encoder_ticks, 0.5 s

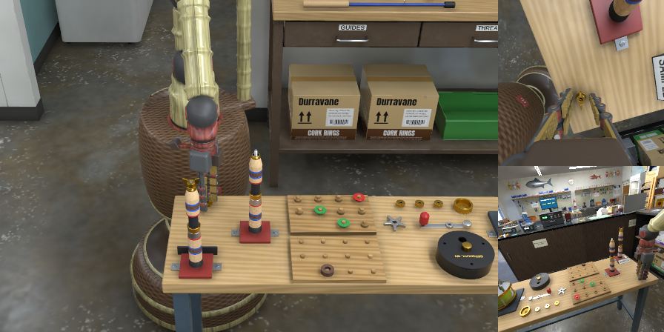R joints 12 -7 41 107 1 39 -67, 452 -90 25, 1 0 -100, 81 -58 1, 36. Torso joints 52. Base. Camera 1798 -462 1153, -76 28 -59, 34 94 0
2190,1966,2518,3260,2054,2488,1283,36,52,0,0,2048

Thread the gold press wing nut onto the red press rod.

2190,1966,2518,3260,2054,2488,1283,10,52,0,0,2048
